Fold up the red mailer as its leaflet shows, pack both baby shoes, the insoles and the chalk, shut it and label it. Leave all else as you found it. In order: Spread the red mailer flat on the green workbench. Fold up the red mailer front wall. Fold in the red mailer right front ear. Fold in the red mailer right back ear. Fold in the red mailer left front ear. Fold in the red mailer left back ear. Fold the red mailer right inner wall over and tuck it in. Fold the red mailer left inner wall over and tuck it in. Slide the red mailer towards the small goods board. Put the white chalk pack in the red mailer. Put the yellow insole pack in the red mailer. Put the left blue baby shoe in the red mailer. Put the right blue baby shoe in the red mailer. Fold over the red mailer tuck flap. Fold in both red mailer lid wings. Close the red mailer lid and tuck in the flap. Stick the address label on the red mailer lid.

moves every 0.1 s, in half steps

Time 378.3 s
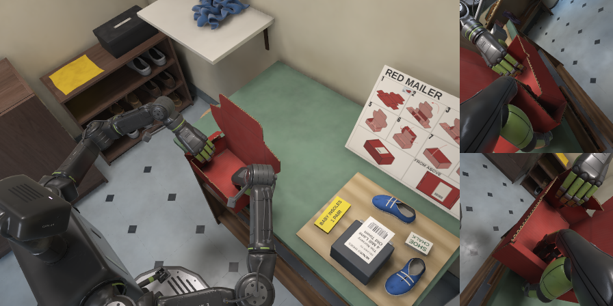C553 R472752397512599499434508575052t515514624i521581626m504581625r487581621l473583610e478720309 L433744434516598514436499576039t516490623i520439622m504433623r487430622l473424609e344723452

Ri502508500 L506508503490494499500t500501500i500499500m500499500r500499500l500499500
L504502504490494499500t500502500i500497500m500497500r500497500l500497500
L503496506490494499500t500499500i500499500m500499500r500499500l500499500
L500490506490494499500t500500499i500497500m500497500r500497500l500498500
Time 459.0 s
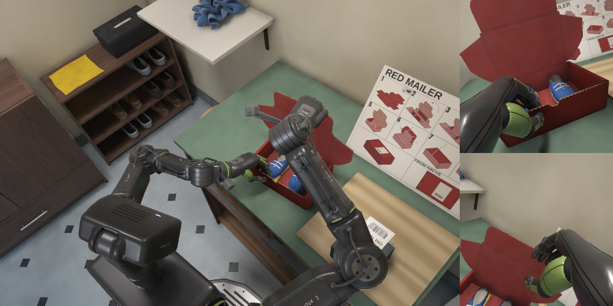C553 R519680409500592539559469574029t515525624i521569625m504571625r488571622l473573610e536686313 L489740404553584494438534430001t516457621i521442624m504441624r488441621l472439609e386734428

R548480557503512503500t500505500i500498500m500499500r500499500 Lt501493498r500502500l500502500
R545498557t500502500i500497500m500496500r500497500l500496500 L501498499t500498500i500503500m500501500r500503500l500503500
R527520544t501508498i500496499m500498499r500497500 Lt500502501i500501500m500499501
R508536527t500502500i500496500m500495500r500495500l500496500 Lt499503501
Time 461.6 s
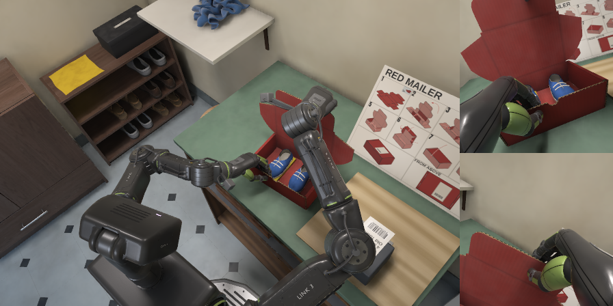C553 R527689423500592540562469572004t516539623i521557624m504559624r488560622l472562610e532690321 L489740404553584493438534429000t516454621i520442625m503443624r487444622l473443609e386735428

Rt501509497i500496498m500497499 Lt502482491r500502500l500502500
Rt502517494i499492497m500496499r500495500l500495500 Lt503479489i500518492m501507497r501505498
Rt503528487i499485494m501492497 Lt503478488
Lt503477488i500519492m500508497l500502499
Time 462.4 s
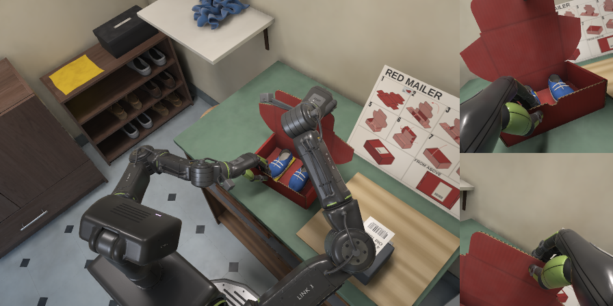C553 R526689423500592540562468572000t517544622i523556625m504555624r488554622l472557609e532690321 L489740404554584494438535430000t516454621i518443625m504444624r488445621l472444609e386735428

R491502486512502490500
R482508478520502481500 L499510499499498501500
R479512475525500479500
R479514475525500479500
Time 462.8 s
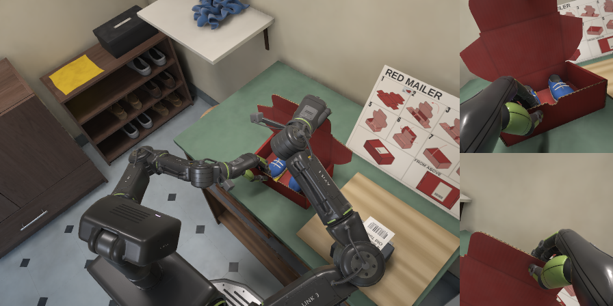C553 R523689420511584552557452566000t517544622i523556625m504555624r488554622l473557609e536695316 L489740404555584494438535430000t516454621i518442625m504444624r488445621l472444609e385735428

R481518477523502478500 Lt502478488i502519491m501508496r500503499
R484518480520502481500
R491516489511500491500
hold
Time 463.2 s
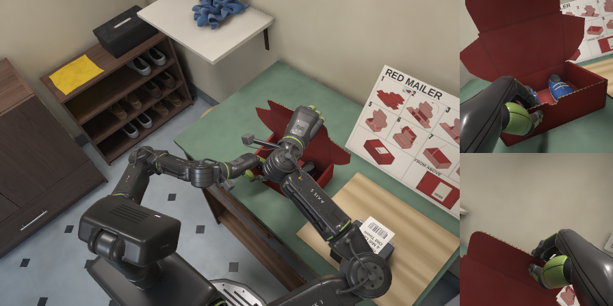C553 R520690416521573565549435558000t518544622i523557625m504555624r488554622l473557609e539700311 L489740404554584494438535430000t516454621i518442625m504444624r488445621l472444609e385735428

Rt500524487i496481491
hold
R503512503500504497500 Lt501478489
R501514501508506488500e501506499
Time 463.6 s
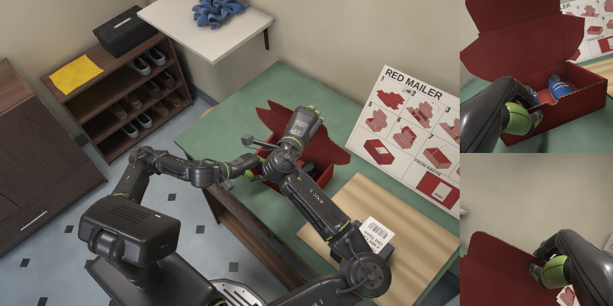C553 R520690416522573565549434557000t517545621i520557625m504555624r488554622l472558609e539700311 L489740404554584494438535430000t516454621i518442624m504444624r488445621l472444609e385735428

R501516499518508481500
R501516499520508478500t501523488i500480491l502497499
R503514500520508478500
R501514501520508478500
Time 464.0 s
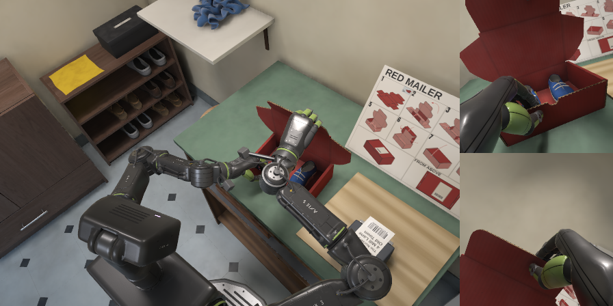C553 R519691415535558574539420545000t516545621i516557624m504556624r488555622l471559610e540704310 L489740404554584494438535430000t516454621i518442625m504444624r488445621l472444609e385735427

R501514499520508478500 Lt500479488i501520491l499501500
R497518494520504481500
R495518493518502486500t501522489m501492496l503496499e501528496 L499510499
R497512497511502494500e499516501 Lt500479489i504521490m501509495
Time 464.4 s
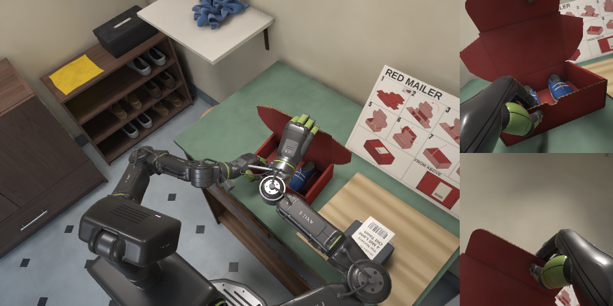C553 R518693414542540581526409532000t516545621i517557624m504556624r488555622l472559610e541710309 L489740404554584494438535430000t515454621i516442624m504444624r488445621l471444609e386735428

R501508501e497506503
Le499502499
hold
Rt500522489i503479491l502496499
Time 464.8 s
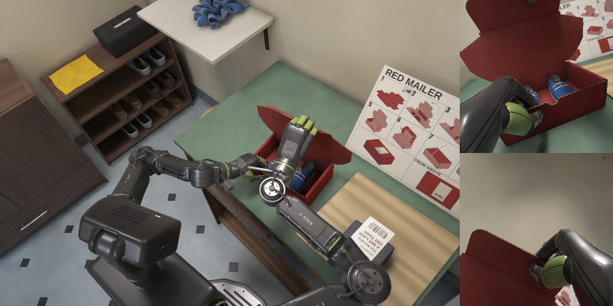C553 R518693414542539582526408531000t516545621i517557624m504556624r488555622l472559610e541712309 L489740404555584494438535430000t516454621i517443624m505444624r488445621l471444609e385735428

hold
hold
R499526501503498500500e500512497
R500546500507496498500t498518491i500483493l501496499
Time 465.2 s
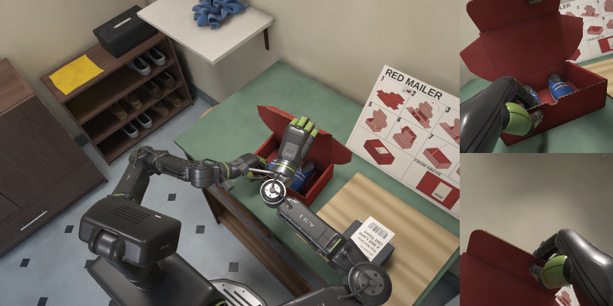C553 R518695414541537583525407529000t517545621i521557625m505556625r488556622l473558610e541712308 L489740404554584494438535430000t516454621i517443624m505444624r488445621l471444609e385735428

R505560507507496498500t497515493m500493496l500497499
R510562512504496498500t498512495i499488495m500494497r500496498l500499500 Lt499480490i502521491l501501500
R509550511t500506498i498497499m500498500r500498499l500501500
R503534506497500503500t501503499i499503501m500501501r500501500l500503501 Li500519492
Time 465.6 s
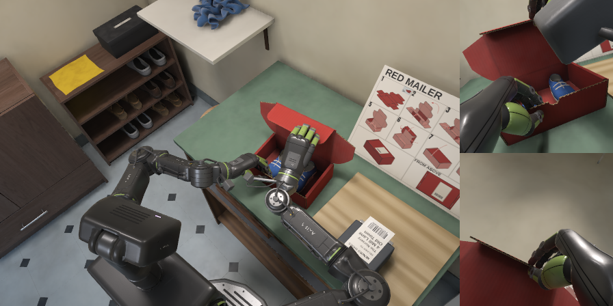C553 R519703415540533585522406526002t515539624i521555625m505558625r487558623l473557609e541720306 L489741404554584494438535429000t517455621i526442625m505444624r488445621l472444609e385735428

R500526503495500506500t502502498i500505501m500502500r500501500l500504500 Lt497479489i495514494
R500524500493500507500t502504498i499501500m500498499r501498499l500502500e499496501
R500520500493500507500t501502498i499502499m500499499r501498499l500503500e499494501 Lt498480490i500520491r500504498
R500520500493500507500t501497499i499506499m500502498r501503498l500508500 Li499519491l501502499
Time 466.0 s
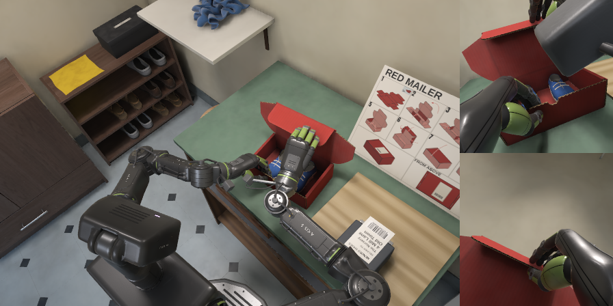C553 R518706414540536584524407528008t516538623i521560625m505564626r488564624l473561609e541720306 L489740404554584494438535430000t516454621i521442625m505444624r487445621l472444610e385735428

R500522500492500509500t500493500i500508499m500502498r500503498
R499518501493500507500t499489501i500508500m500503498r500503497l499507500
R500516500495500506500t499488502i500504501m499502499r500503498l499505500 Li497517493l501501500
R500518500493500505500t499490502i500504501m499504500r500504498l499506500
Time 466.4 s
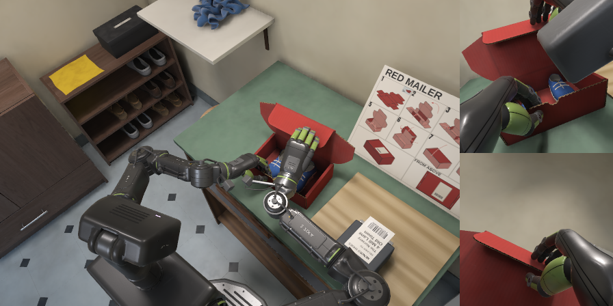C553 R518709414538540583527409531026t515528624i521568625m504571625r488571621l473569609e541720305 L489741404554584494438535429000t516454621i523442625m505444624r487445621l472444609e385735428

R501518501493500505500t500495501
R503520503495500506500t500495500i500505500m499503500r500504500l500505500 Lt498481490i499519491l502502499
R504522504
R504520504496500504500t500495500i500505500m500502499r500504500l500505500
